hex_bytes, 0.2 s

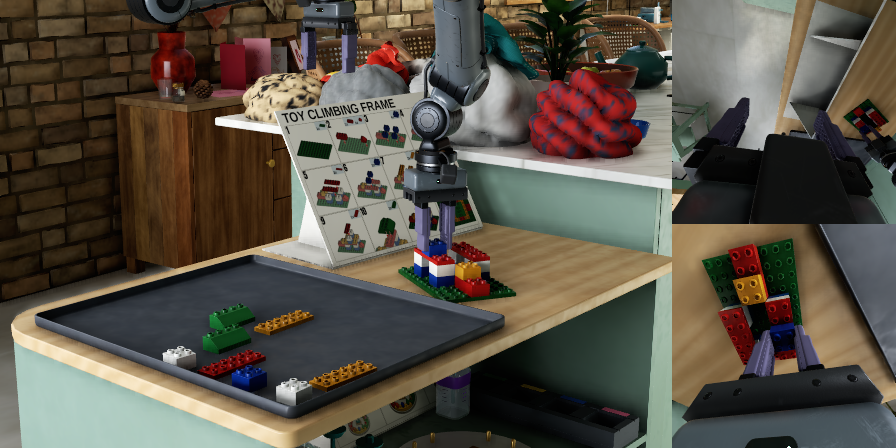R 162 468 1804, 0 100 0, -95 0 -32, 31. L -15 214 2214, 0 100 0, 74 0 -68, 94. Base. Camera 540, 0 24 97, 100 0 0

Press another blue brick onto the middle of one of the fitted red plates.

8008008008008008007E9800800800800800800000800800800
